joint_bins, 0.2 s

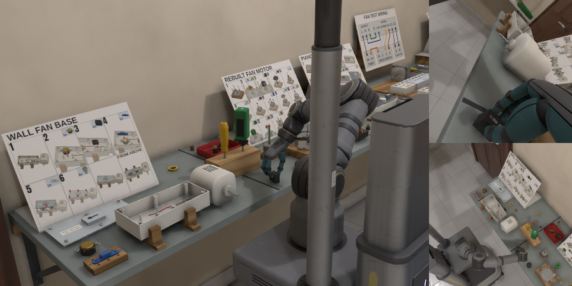R joints 88 53 57 91 -8 68 -105, 389 -226 36, 0 0 -100, 34 94 0, 13, tips 13 25 104, 18 51 105, 3 52 105. Torso joints 458. Base. Camera -542 859 703, 70 -62 -36, -68 -73 -5

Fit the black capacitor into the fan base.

132 115 137 125 136 141 133 1 128 128 128 128 128 128 128 128 128 128 128 128 128
